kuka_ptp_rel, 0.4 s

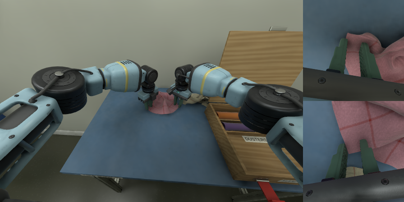R joints 120 7 -104 43 -80 82 -107, 668 -115 20, 0 -1 -100, 61 79 -1, 22. L joints 124 5 -112 53 108 -76 -85, 634 60 21, 0 0 -100, 77 -64 0, 21. Torso joints 381. Base. Head 5 42. Camera 207 7 451, 74 6 -67, 9 -100 0

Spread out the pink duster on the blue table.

R: PTP_REL {A1 -0.72, A2 0.00, A3 -0.20, A4 0.00, A5 -0.46, A6 -1.10, A7 0.10}
R: GRIP(19.4)
L: PTP_REL {A1 -0.93, A2 -0.28, A3 -0.01, A4 -0.64, A5 -0.48, A6 0.46, A7 -0.20}
